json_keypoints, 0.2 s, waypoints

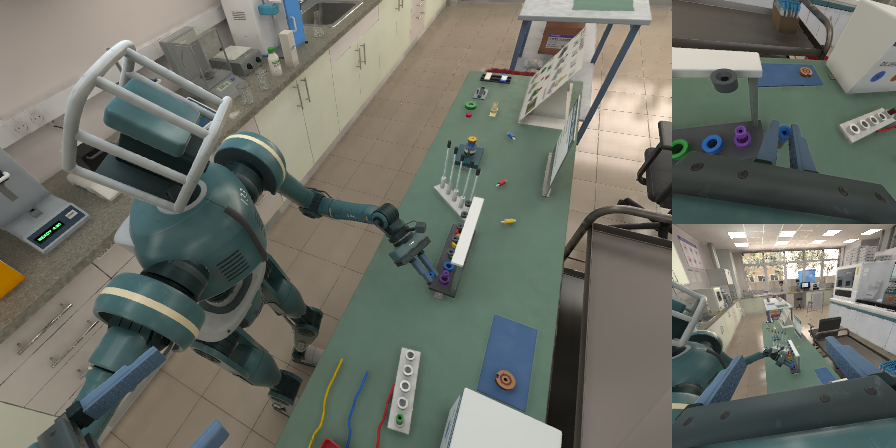R 308 -331 603, 38 92 -10, 92 -36 15, 110. L 538 163 107, 70 -45 -56, -54 -84 0, 15. Base. Camera 512 -354 924, -27 60 -75, 95 28 -12
{"right": {"points": [263.0, -441.8, 615.9, 248.4, -308.0, 593.5, 368.1, -354.8, 613.2]}, "left": {"points": [454.3, 216.5, 174.3, 528.4, 148.3, 106.8, 547.1, 177.6, 106.7]}, "base": [0.0, 0.0, 0.000]}

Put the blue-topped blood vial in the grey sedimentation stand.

{"right": {"points": [262.9, -441.9, 615.7, 248.4, -308.0, 593.4, 368.0, -354.9, 613.0]}, "left": {"points": [454.7, 259.5, 172.0, 536.4, 202.1, 103.8, 549.8, 228.9, 103.9]}, "base": [-0.2, 0.3, 0.000]}
